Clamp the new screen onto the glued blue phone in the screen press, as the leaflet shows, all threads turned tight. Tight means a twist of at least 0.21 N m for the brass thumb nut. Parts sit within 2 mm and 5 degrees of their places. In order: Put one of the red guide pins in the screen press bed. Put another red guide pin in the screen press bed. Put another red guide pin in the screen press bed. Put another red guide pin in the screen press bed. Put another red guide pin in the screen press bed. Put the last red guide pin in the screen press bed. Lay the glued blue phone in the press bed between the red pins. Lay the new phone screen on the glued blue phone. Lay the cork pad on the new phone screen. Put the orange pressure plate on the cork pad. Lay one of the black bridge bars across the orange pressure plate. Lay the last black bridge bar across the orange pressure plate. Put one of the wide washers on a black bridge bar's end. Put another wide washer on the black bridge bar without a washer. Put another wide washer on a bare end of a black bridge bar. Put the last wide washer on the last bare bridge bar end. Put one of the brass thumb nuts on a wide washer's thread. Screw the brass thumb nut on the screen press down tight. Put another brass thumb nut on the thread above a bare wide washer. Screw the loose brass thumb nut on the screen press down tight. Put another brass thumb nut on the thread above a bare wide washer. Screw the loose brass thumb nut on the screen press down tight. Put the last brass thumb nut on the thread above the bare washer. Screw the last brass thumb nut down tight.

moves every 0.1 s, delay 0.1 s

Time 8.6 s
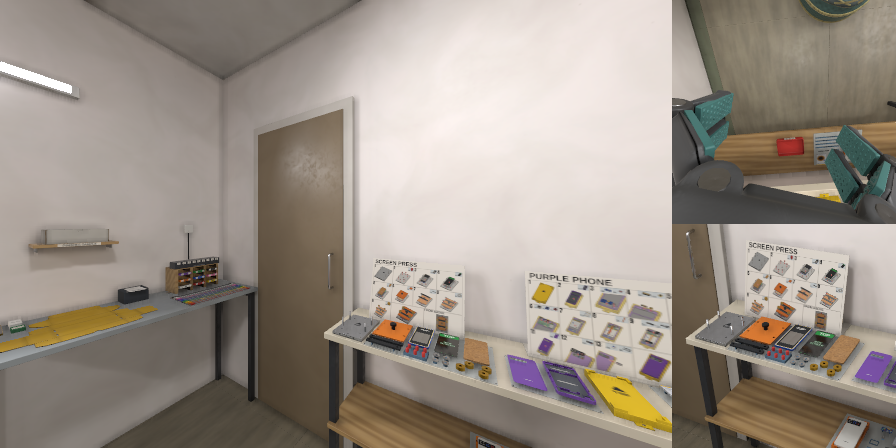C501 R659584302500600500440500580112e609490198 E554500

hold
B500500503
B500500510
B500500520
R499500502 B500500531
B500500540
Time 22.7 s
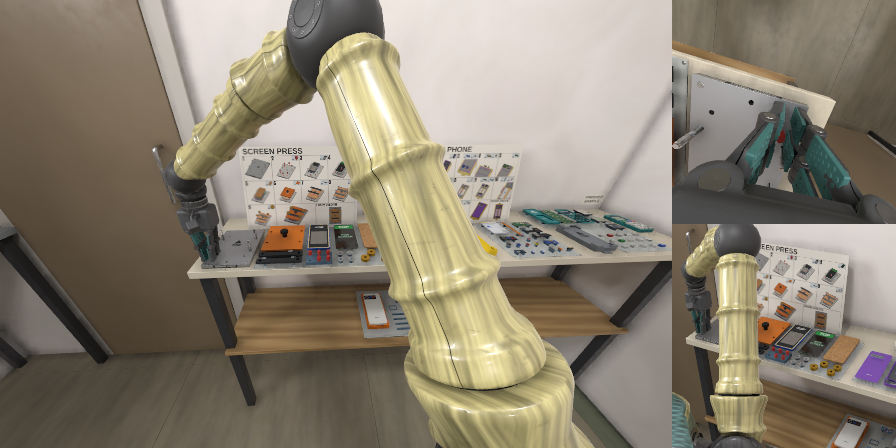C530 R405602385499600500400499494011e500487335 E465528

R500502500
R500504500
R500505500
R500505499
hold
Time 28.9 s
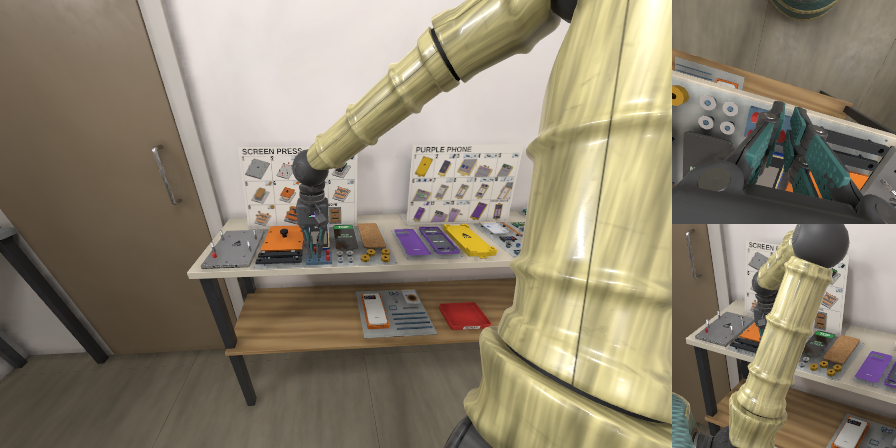C530 R482594382499600500400499494011e564472321 E465528

R453495499e464499507
R449501498e459501510
R448504498e458503511
R449505498e459505510
R448506498e458506509
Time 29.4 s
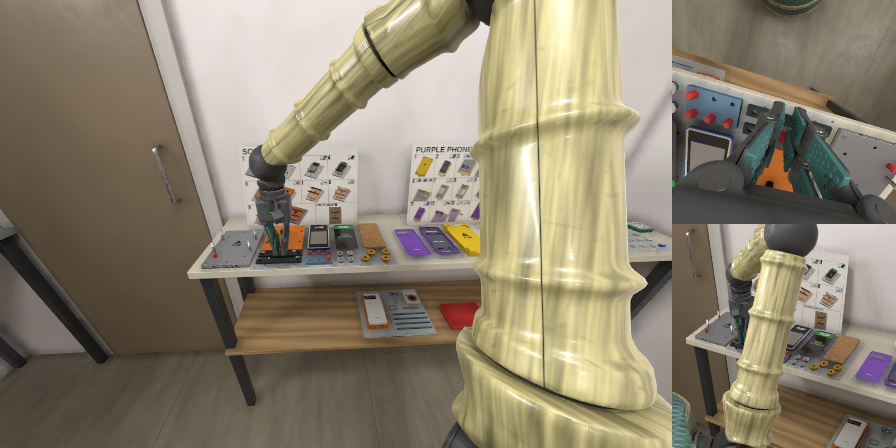C530 R457593381500600499400500494011e545472325 E465528

R448506498e458507509
R449506498e458509508
R450508499e459511507
R451510499e460512507
R456510499e464512506
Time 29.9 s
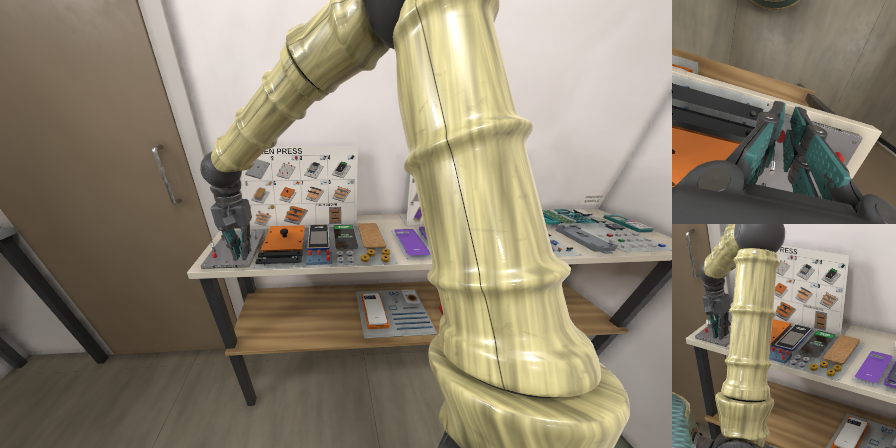C530 R429597380500600499400500494011e521477329 E465528

R469508499e474510504
R481506499e485507503
R492503500e494503501
R498501500e499501501
Re501500500
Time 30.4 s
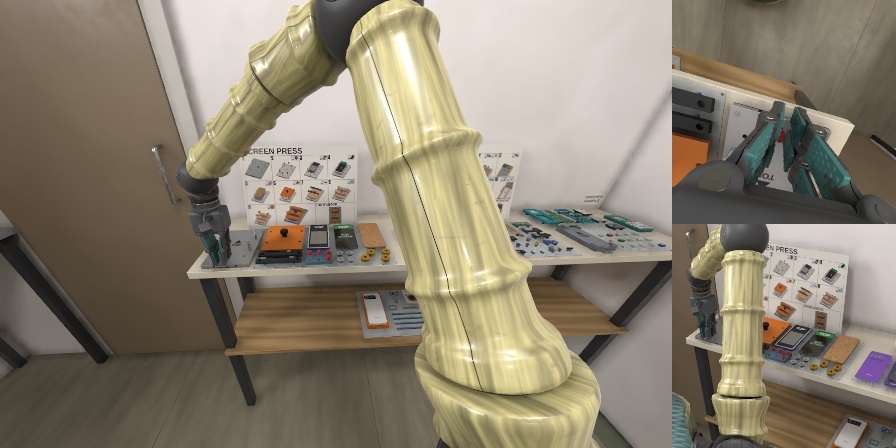C530 R417600379499600499400499494011e509481331 E465528

hold
R500500500
R500501500
R500502500
R500503500
R500503500
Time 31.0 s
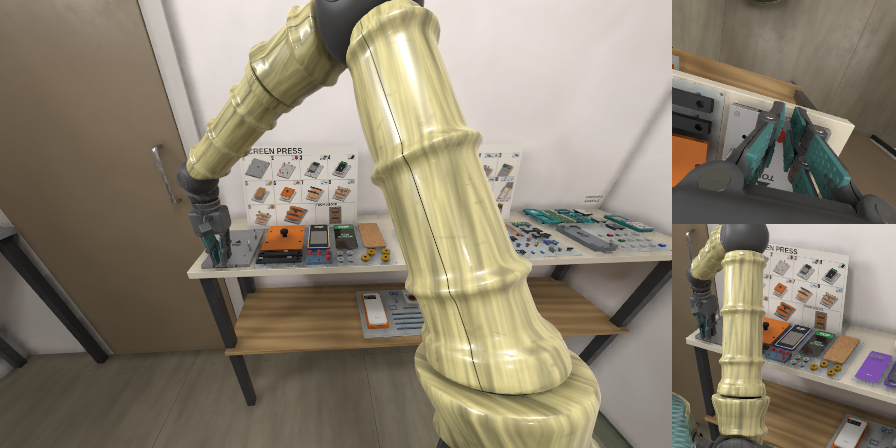C530 R417601379499600499400499494011e509481331 E465528

R500502500
R500501500
R500502499
R500502499
R500503500
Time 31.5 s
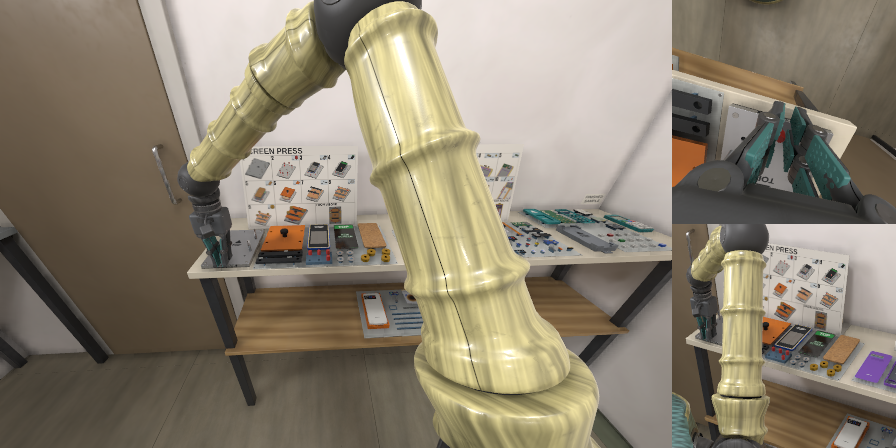C530 R417602379499600499400499494011e508482332 E465528

R500504500
R500505500
hold
R500501499
hold
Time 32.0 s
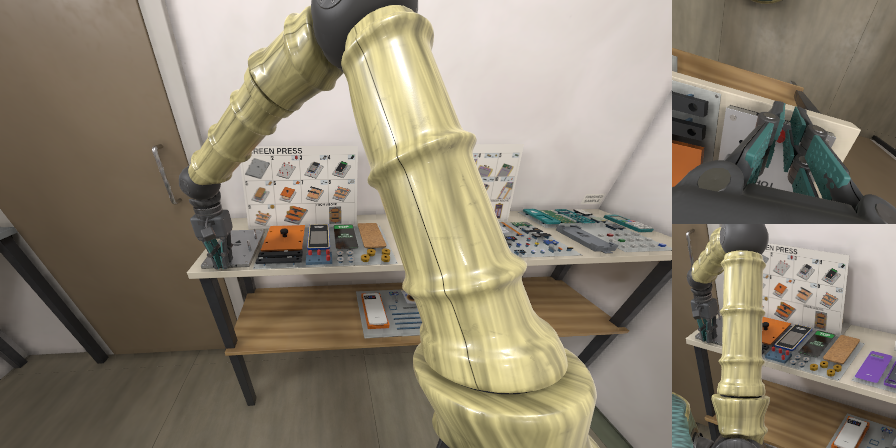C530 R417604380499600499400499494011e507482332 E465528

hold
R500500500500500500510
R500500500500500500505
hold
hold
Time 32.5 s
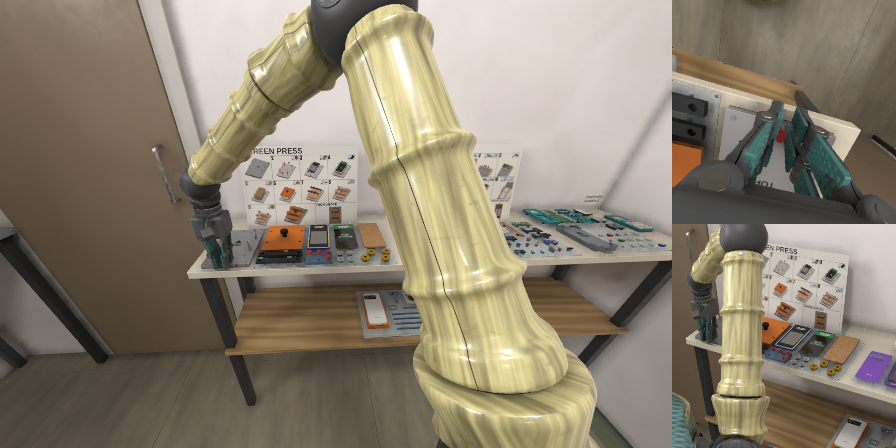C530 R417604380499600499400499494019e507482332 E465528

R500498499
R500493499
R501486500
R506477500e514492496
R515474500e522490495
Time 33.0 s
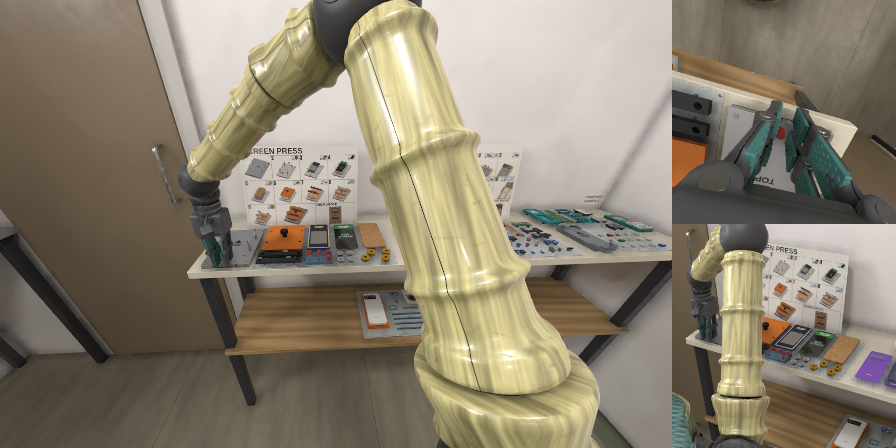C530 R417601379499600499400499494016e509481331 E465528

R530481501e530488494
R543491502e536488494
R551498502e541490496
R555503502e543492496
R556505502e543493496
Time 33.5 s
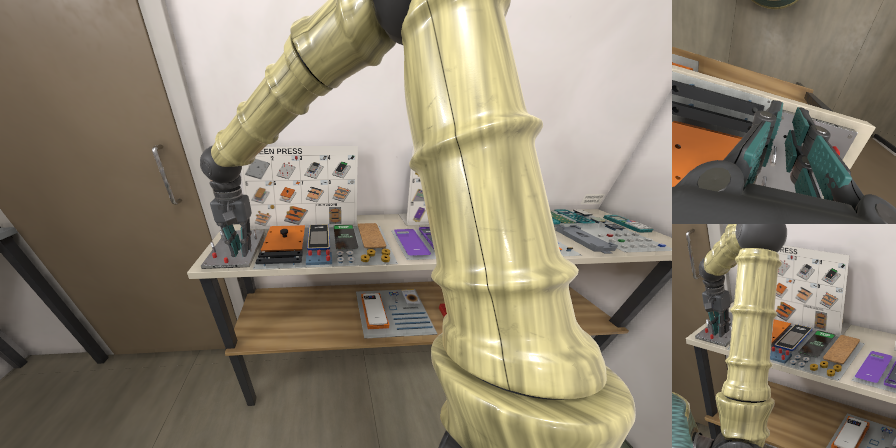C530 R435593380499600500400499494016e526475328 E465528

R556505501e542494495
R556504502e542495493
R556504502e543497492
R555505502e542499492
R555505502e541500491
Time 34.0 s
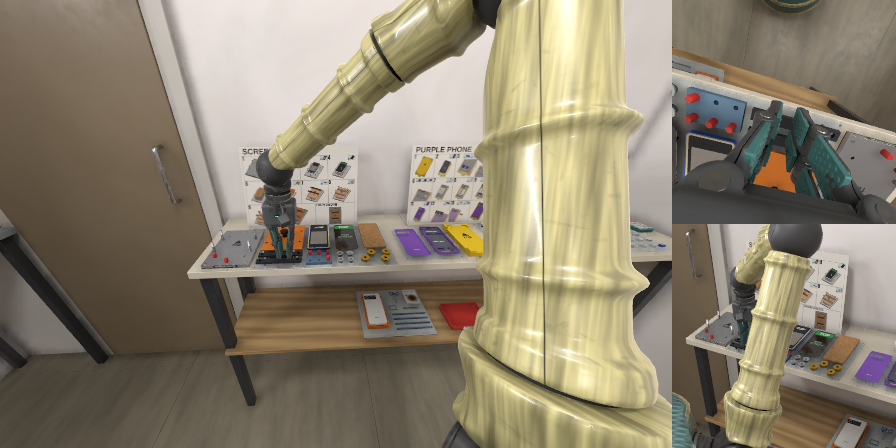C530 R465596381498600500400498494016e550473325 E465528

R553505502e539501491
R547506501e534501491
R534506501e523501494
R520504501e512501496
R509502501e504500498
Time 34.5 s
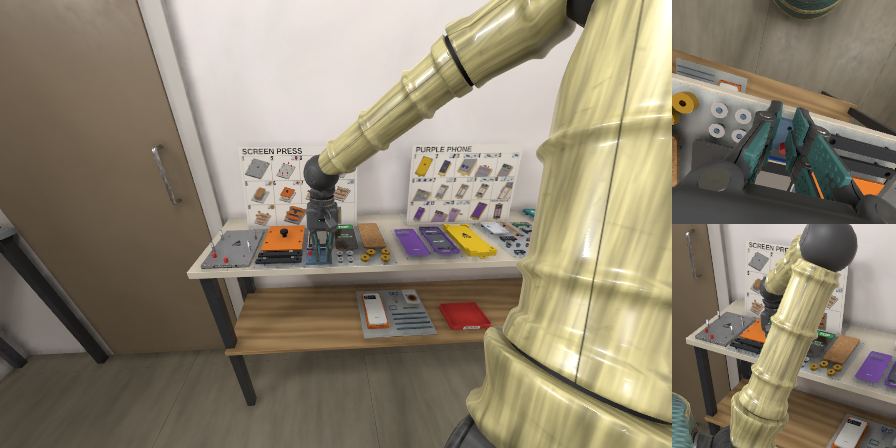C530 R491599382498600500400498494016e570473321 E465528

Re500499499
hold
hold
hold
hold
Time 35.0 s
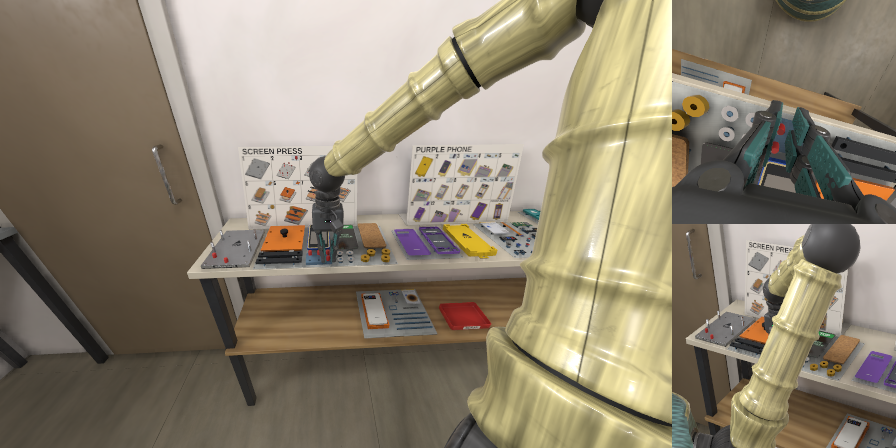C530 R493600382499600500400499494016e571474321 E465528

R499502500
R499504500
R500507499501500500500
R500509499
R500507499
R500505500
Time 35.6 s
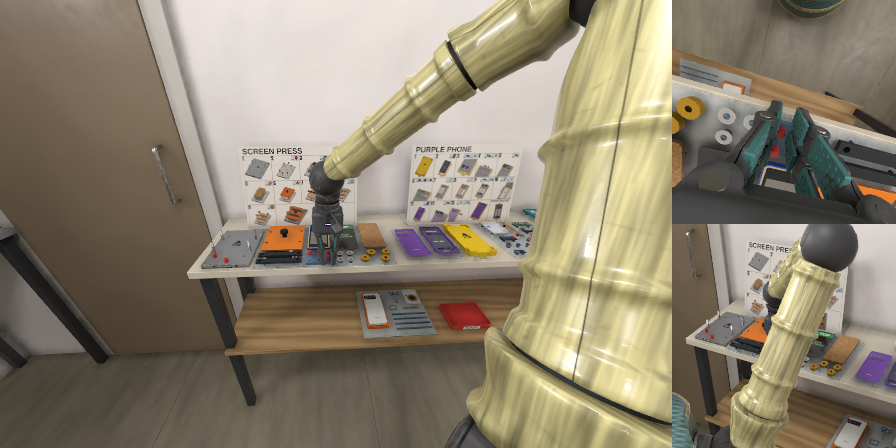C530 R493602382499600501400499494016e569474322 E465528

hold
hold
R500500500500500500492
hold
hold
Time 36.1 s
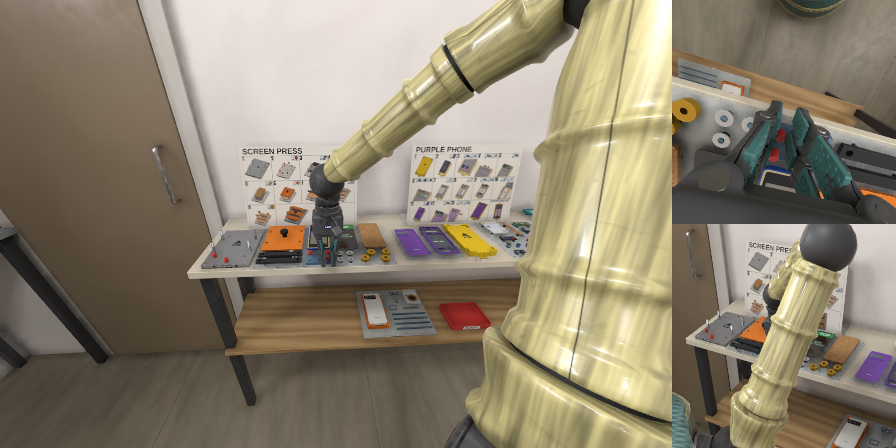C530 R493604383499600501400499494013e569474322 E465528

hold
hold
R499500499500500500496
R499500499500500500504
hold
R500500500
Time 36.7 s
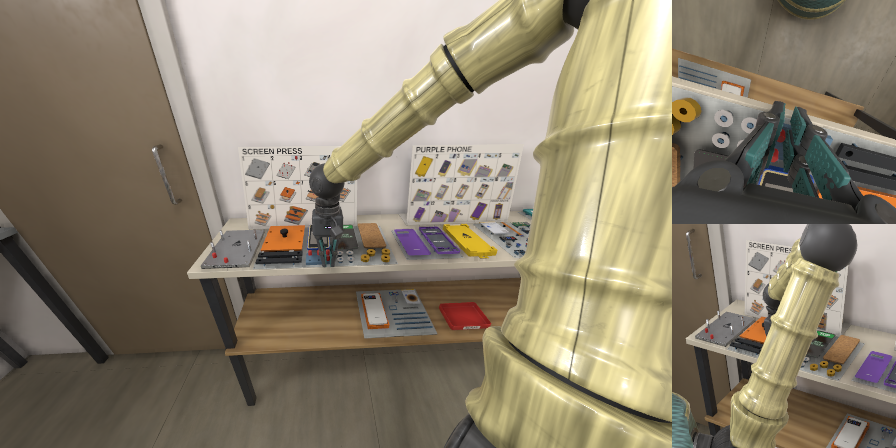C530 R493604382499600501400499494011e569474322 E465528

hold
hold
R500494500e505501499
R499487500
R496479500
R490474500
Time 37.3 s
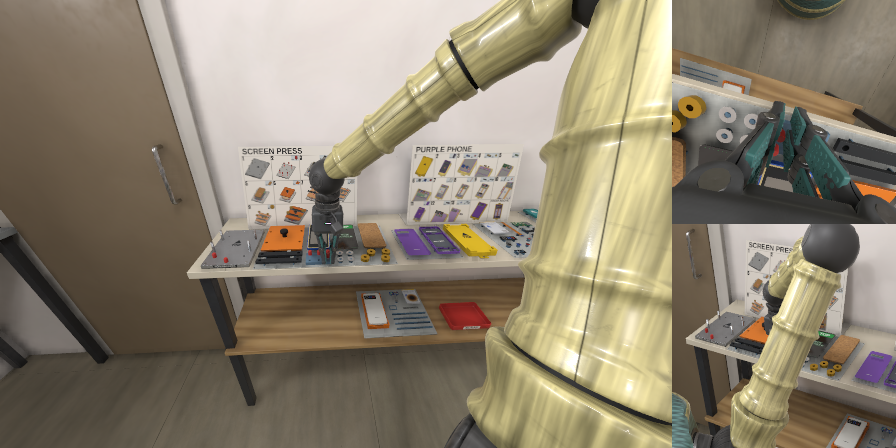C530 R493600382499600500400499494011e570474321 E465528

R478477501
R466485502e478498505
R456494503e468500512
R451499504e461501515
R449502504e459502514
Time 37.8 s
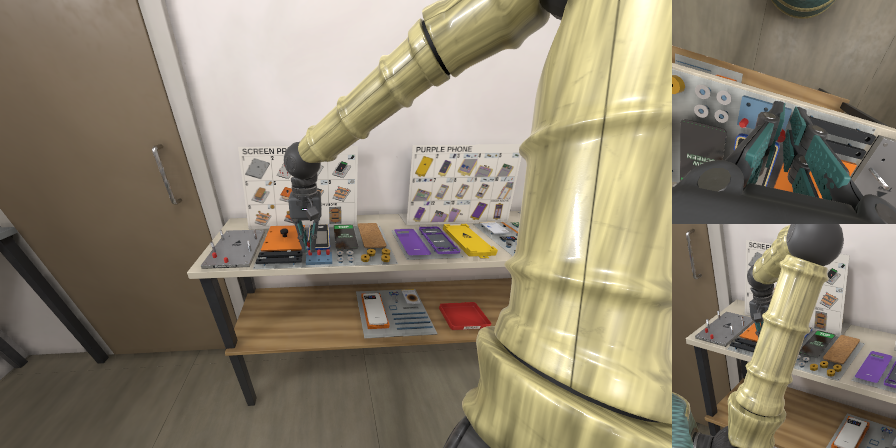C530 R476592383500600500400500494011e562472321 E465528

R449504503e459504514
R449505503e458506513
R450505504e459507512
R449506504e458509511
R450507504e459510510
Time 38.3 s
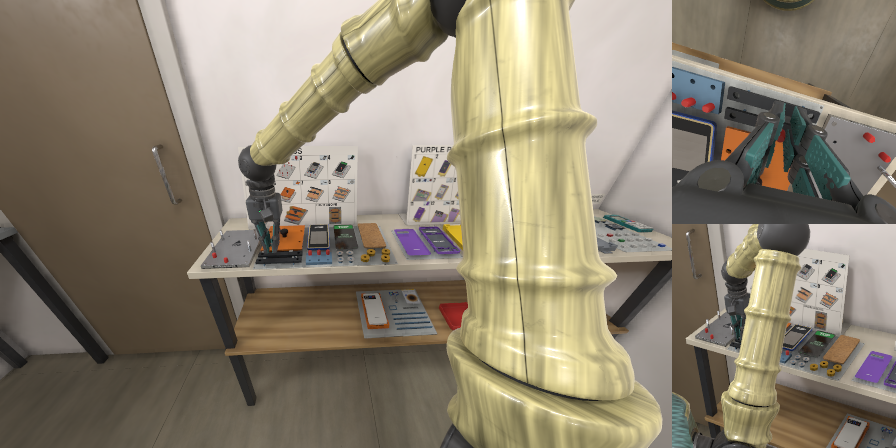C530 R449594385500600500400500494011e538474328 E465528

R454509503e462511510
R459511503e465511509
R471511502e475509507
R484509501e486506505
R494505500e495503502
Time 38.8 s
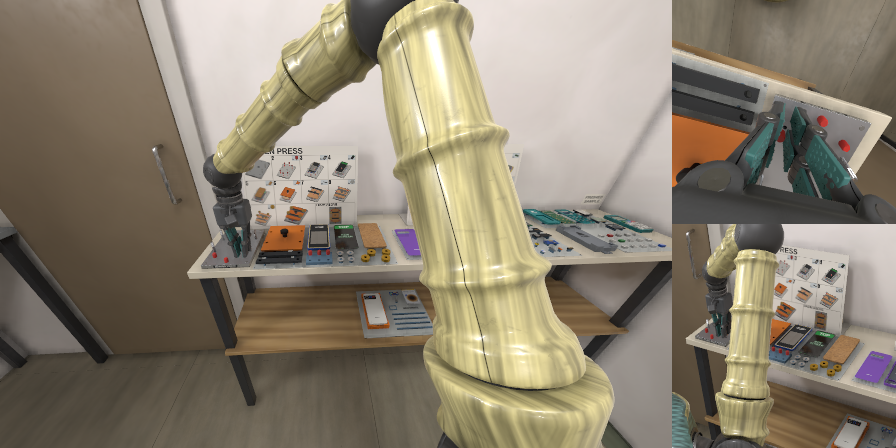C530 R429599387500600500400500494011e518480333 E465528

Re499501500
hold
hold
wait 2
R500501500
R500502500
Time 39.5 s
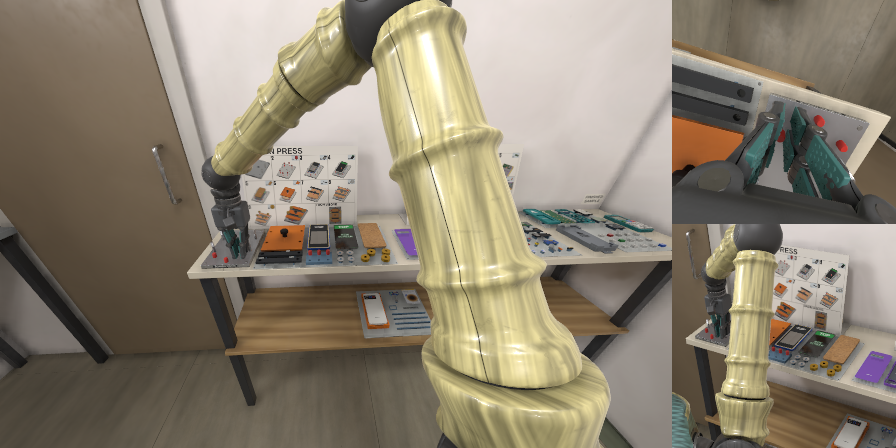C530 R427600387499600500400499494011e517481334 E465528

R500503500
R500503500
R500502500
R500501500
R500501500
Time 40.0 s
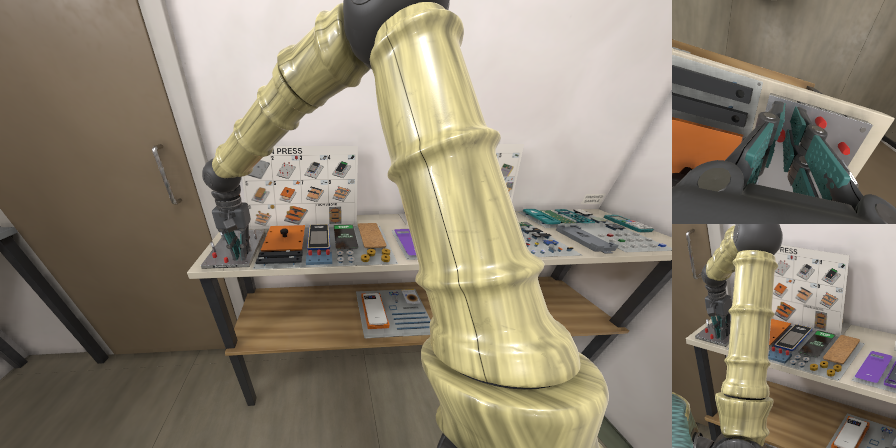C530 R427602387499600500400499494011e516481334 E465528

R500502499
R500504499
R500505500
R500505500
hold
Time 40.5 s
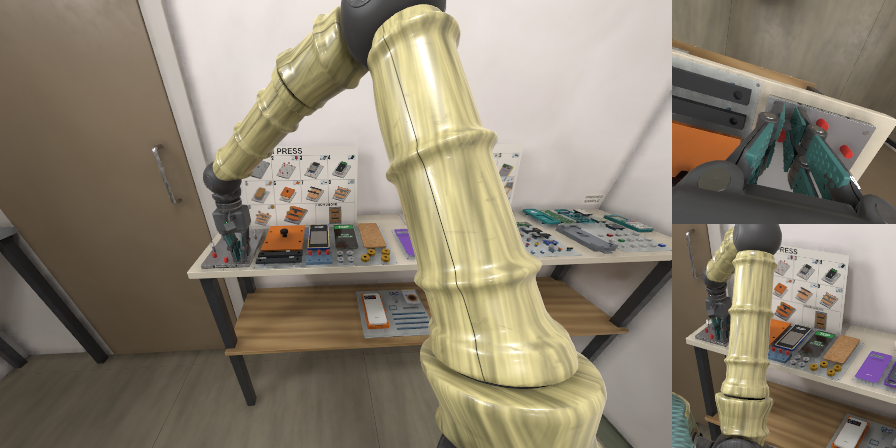C530 R427603387499600500400499494011e516481335 E465528

hold
R500501500500500500510
R500501500500500500505
hold
hold
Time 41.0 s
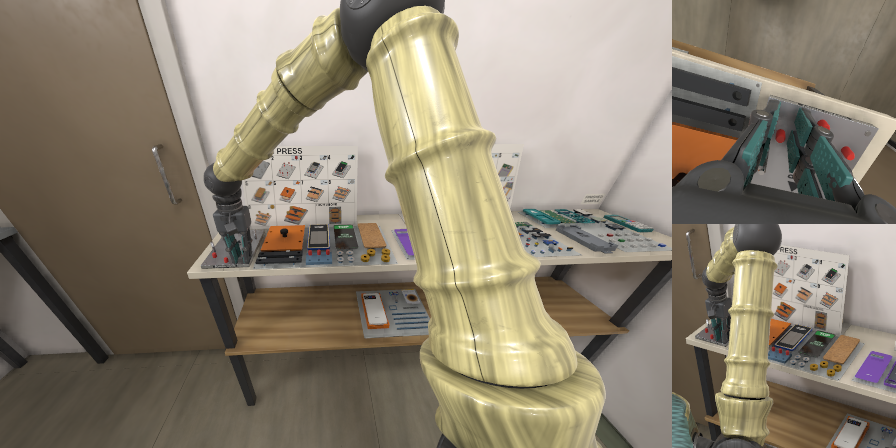C530 R427604387499600500400499494017e515482335 E465528

R500498499
R500492499
R501485500
R507477500e513493495
R515475500e521491494
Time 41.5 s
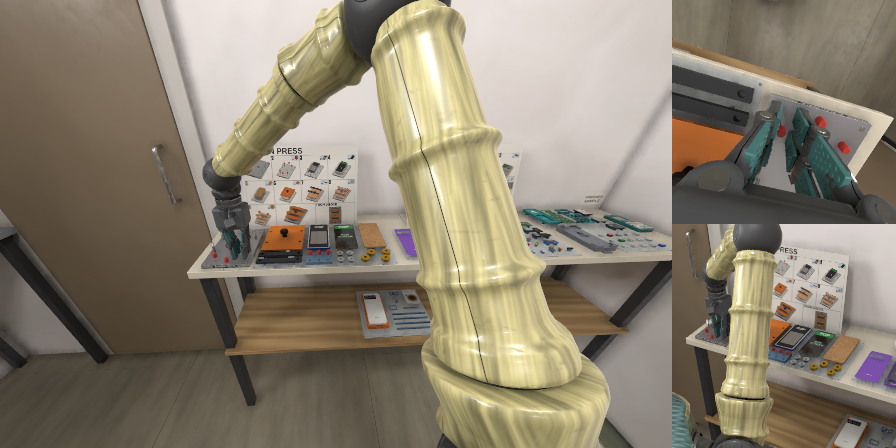C530 R428600387499600500400499494016e516481334 E465528

R530482501e529490494
R542492502e535491495
R550501502e540493496
R553505502e541495496
R555507501e542496496
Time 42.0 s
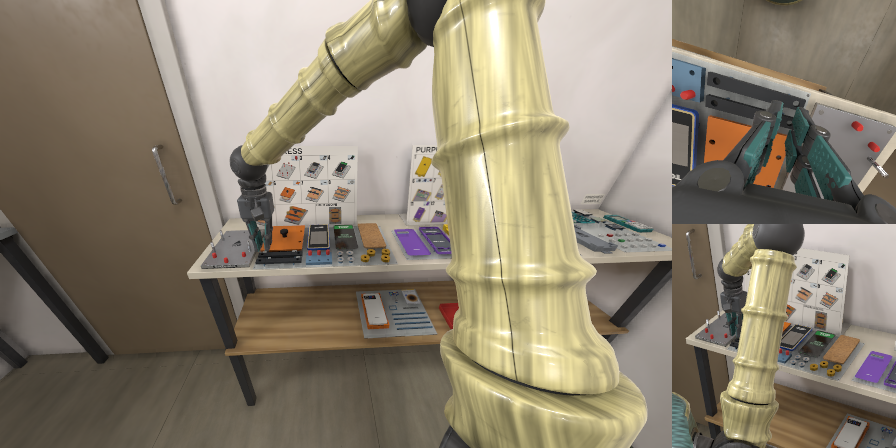C530 R448594388499600501400499494016e533476331 E465528

R555507502e541497495
R553508502e538499495
R546508501e532500495
R533507501e522500497
R519505501e512501499
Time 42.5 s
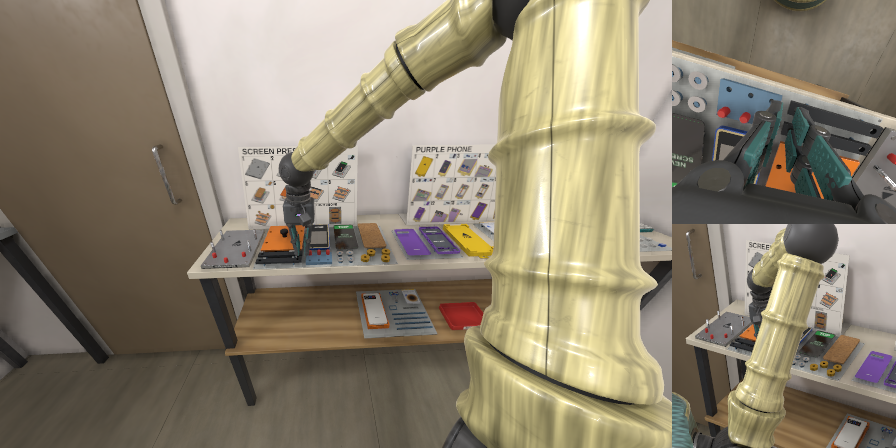C530 R475599389498600500400498494016e555475328 E465528

R508502500
hold
hold
hold
R500502500
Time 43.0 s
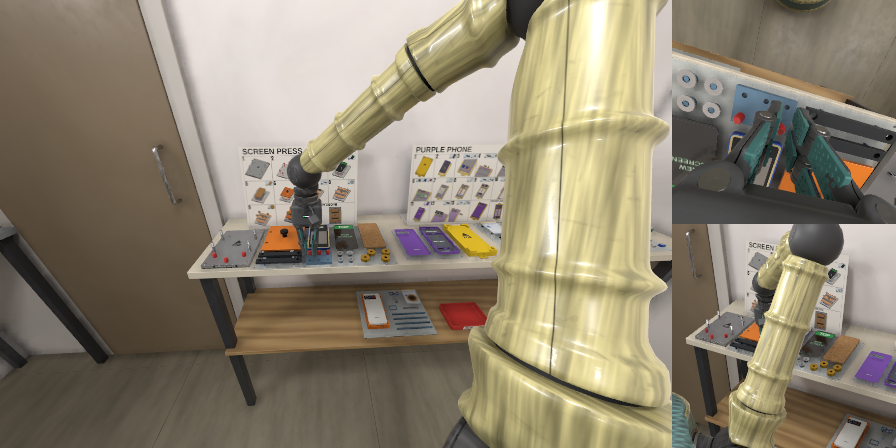C530 R479599389499600501400499494016e559475328 E465528

R500504500
R500507500
R499509500
R499508500
R500505500
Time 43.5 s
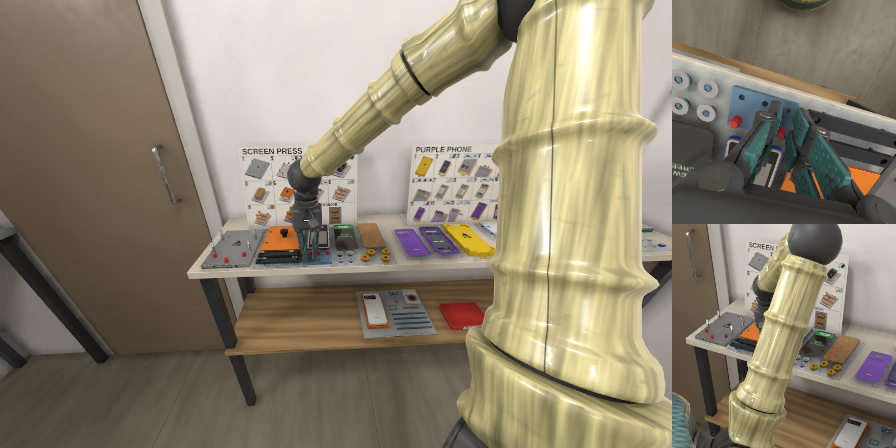C530 R479603389499600500400499494016e557475329 E465528

hold
R500500499
R499500499500500500492
hold
hold
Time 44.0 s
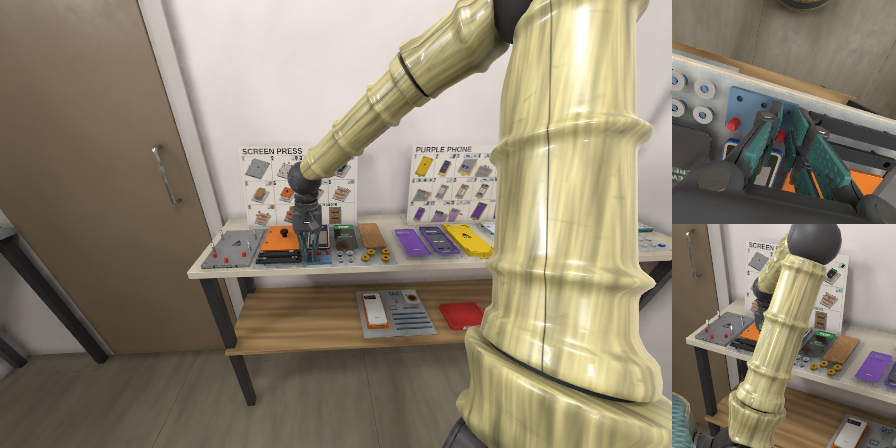C530 R479604389499600500400499494011e557476329 E465528

hold
R500499500
R500499500500500500496
R500500500500500500504
hold
hold
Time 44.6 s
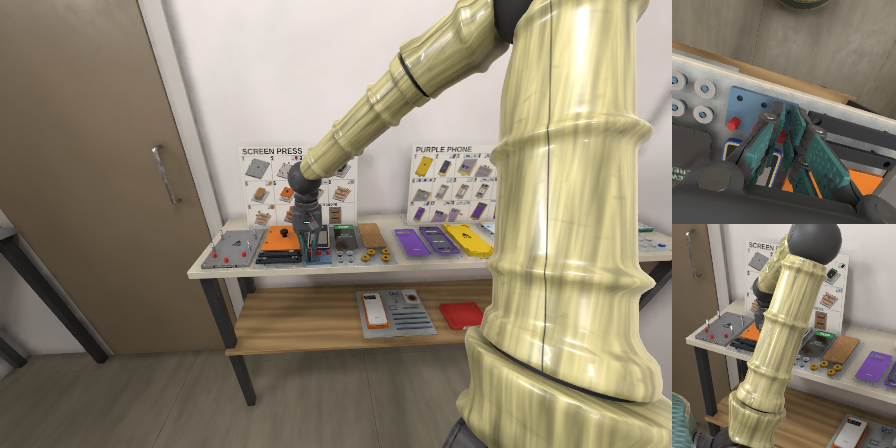C530 R479604389499600500400499494011e557476329 E465528

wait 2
R500494500
R499487500
R495478502
R489472505e501497495
R479476511e491500503
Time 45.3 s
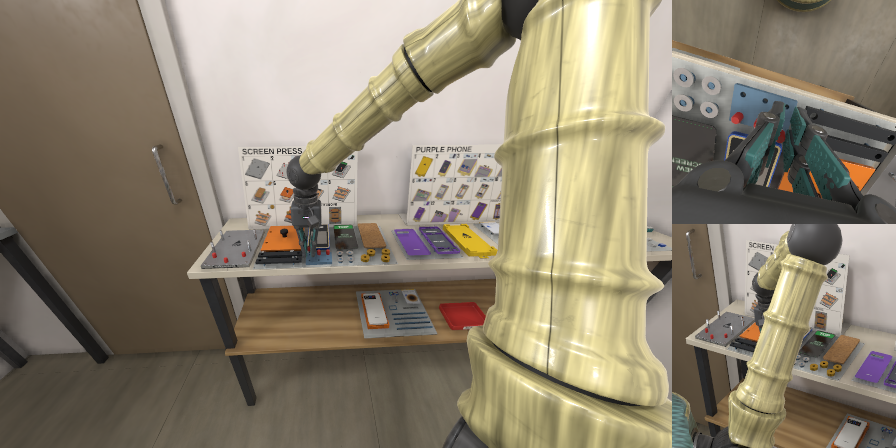C530 R478599390499600501400499494011e558475327 E465528

R468482517e478504510
R460490522e468507515
R456493523e464509518
R456494523e463511518
R456495524e463512517
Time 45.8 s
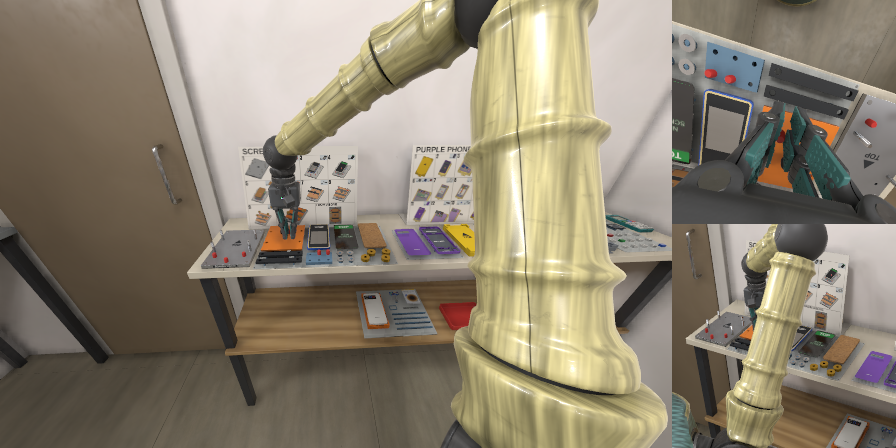C530 R461590399500600500400500494011e545477333 E465528

R455495524e463514517
R455495524e463515516
R456497523e462517515
R456500523e461520515
R458508523e462523516
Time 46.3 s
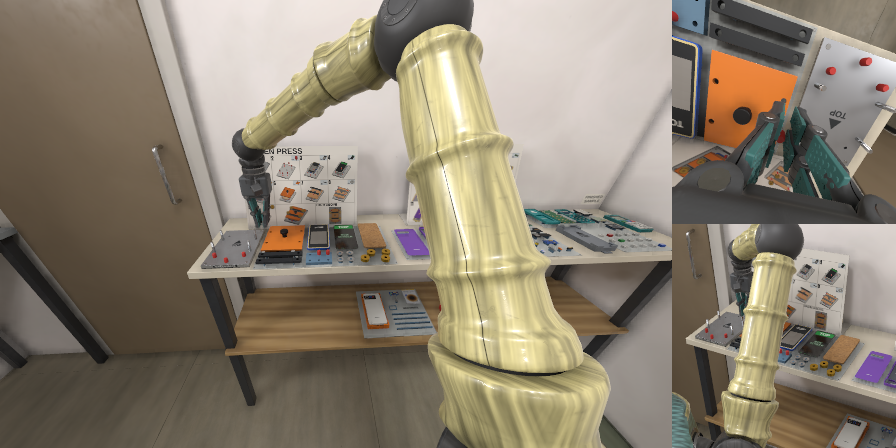C530 R436587412499600500400499494011e524485342 E465528

R460516522e463525517
R466524518e467525516
R472527515e473524514
R482523510e481518510
R491515505e490510506
